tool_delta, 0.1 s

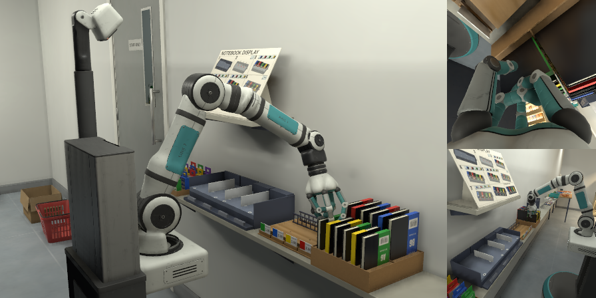R 323 501 1397, 20 93 -31, 51 -37 -78, 38, tips 0 -25 146, -14 4 118, 17 23 147, -17 23 147, 20 7 91. Base. Camera 637, 0 19 98, 100 2 0

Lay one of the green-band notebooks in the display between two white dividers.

R500500500500500500481t500516496i497502495m496495500r508489495l500500502
